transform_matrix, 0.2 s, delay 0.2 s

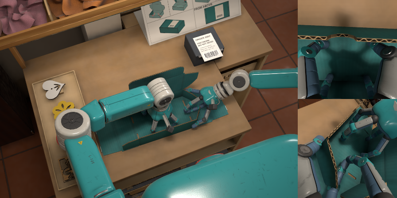R 404 -53 30, 0 85 -53, 100 -1 -1, 126, tips 0 -64 121, 5 0 122, 0 80 119, -3 0 122. L 411 49 14, 1 -1 -100, -73 68 -1, 101, tips 0 59 123, 55 0 122, 0 -55 123, -62 0 123. Base. Camera -56 225 1168, 43 -13 -89, -33 -94 -2
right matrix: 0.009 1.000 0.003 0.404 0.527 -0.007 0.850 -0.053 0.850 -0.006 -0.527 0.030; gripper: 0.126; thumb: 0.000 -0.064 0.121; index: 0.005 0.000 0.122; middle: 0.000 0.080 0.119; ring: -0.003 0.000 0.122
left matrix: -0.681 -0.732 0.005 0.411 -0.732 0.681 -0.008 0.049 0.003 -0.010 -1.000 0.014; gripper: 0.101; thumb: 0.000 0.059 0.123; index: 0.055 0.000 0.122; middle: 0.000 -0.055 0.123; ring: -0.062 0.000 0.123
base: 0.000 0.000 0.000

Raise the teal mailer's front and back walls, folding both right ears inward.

right matrix: -0.003 1.000 -0.019 0.409 0.528 0.018 0.849 -0.089 0.849 -0.008 -0.528 0.029; gripper: 0.116; thumb: 0.000 -0.038 0.123; index: -0.014 0.000 0.108; middle: 0.000 0.055 0.128; ring: 0.017 0.000 0.108
left matrix: -0.667 -0.745 0.003 0.408 -0.745 0.667 -0.011 0.011 0.006 -0.009 -1.000 0.003; gripper: 0.100; thumb: 0.000 0.057 0.123; index: 0.057 0.000 0.123; middle: 0.000 -0.057 0.123; ring: -0.057 0.000 0.124
